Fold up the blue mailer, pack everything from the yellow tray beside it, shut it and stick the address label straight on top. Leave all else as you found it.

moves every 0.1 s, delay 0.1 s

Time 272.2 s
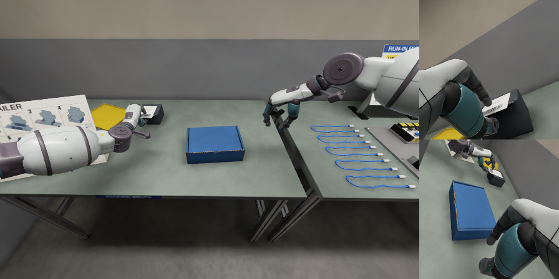C544 R564595369500600500414500552016t521533653i523583655m509555593e658530271 L414625422501569572514571431012t521465653i523419655m509445593e350563281

Lt500496500i500505500
Lt500496500i501505500
Lt500496500i501505500
Lt500496500i501505500
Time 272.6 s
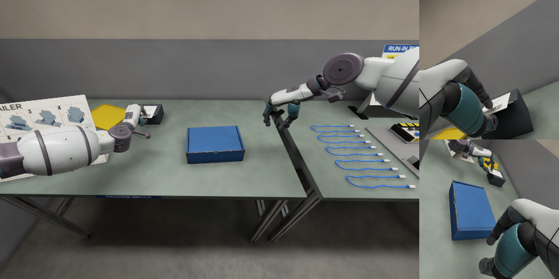C544 R564595369500600500414500552016t521533653i523583655m509555593e658530271 L414625421501569572514571431002t521458653i524426655m509445593e350563281

Lt500496500i500505500
Lt500496500i500505500
Lt500496500i501505500
Lt500499499i500502499
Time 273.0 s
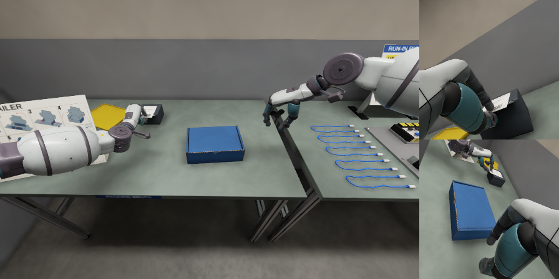C544 R564595369500600500414500552016t521533653i523583655m509555593e658530271 L414625421501569572514571431000t521455654i524431656m509445593e350563281

Lt501496498i501505498m500500498
Lt501493498i501507497m500501496
L500501500
Lm500500496
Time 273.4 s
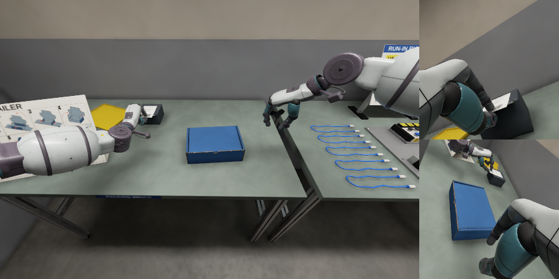C544 R564595369500600500414500552016t521533653i523583655m509555593e658530271 L414625421501569572514571431000t522454653i525432655m509446590e350563281

Lm500500496
Lm500500496
Lm500500496
Lm500500496
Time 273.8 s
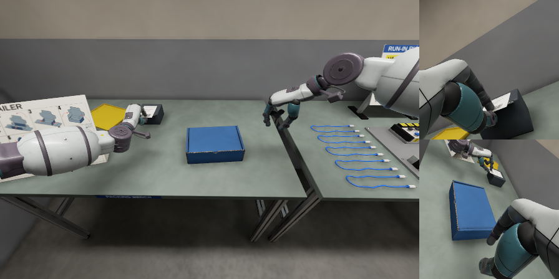C544 R564595369500600500414500552016t521533653i523583655m509555593e658530271 L414625421501569572514572431000t522454653i525432655m509446586e350563281

hold
Lm500500496
hold
hold
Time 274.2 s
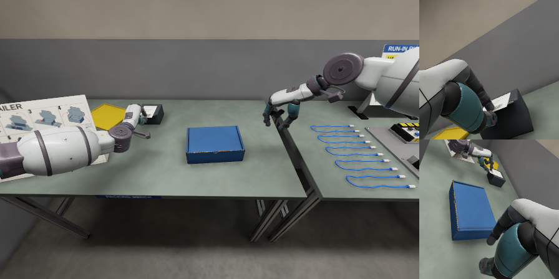C544 R564595369500600500414500552016t521533653i523583655m509555593e658530271 L414625421501569572514572431000t522454653i525432655m509446581e350563281

Lm500499498
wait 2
Lt500497499i500503499
Lt500501500i500501500m500501501
Li500499500
